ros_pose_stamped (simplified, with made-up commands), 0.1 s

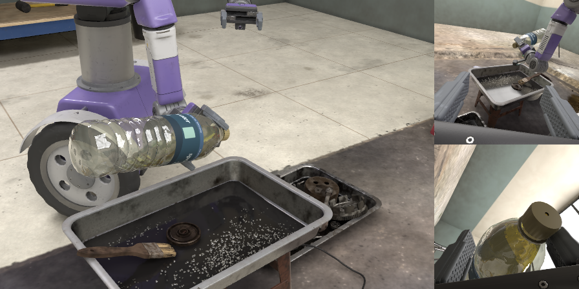R 435 -548 485, 54 -83 14, 55 48 69, 88. L 403 73 557, 20 -98 -7, -98 -20 4, 94. Camera 618 -1321 907, -18 86 -47, 98 21 1
right_pose: {position: {x: 0.4347, y: -0.5484, z: 0.4846}, orientation: {x: 0.505, y: 0.418, z: -0.082, w: 0.751}}
right_gripper: {position: 0.0876}
left_pose: {position: {x: 0.4029, y: 0.0727, z: 0.5573}, orientation: {x: 0.575, y: -0.453, z: 0.519, w: 0.442}}
left_gripper: {position: 0.0940}

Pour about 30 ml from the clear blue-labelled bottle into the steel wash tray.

right_pose: {position: {x: 0.4343, y: -0.5480, z: 0.4857}, orientation: {x: 0.471, y: 0.428, z: -0.115, w: 0.763}}
right_gripper: {position: 0.0832}
left_pose: {position: {x: 0.4029, y: 0.0728, z: 0.5574}, orientation: {x: 0.574, y: -0.453, z: 0.519, w: 0.442}}
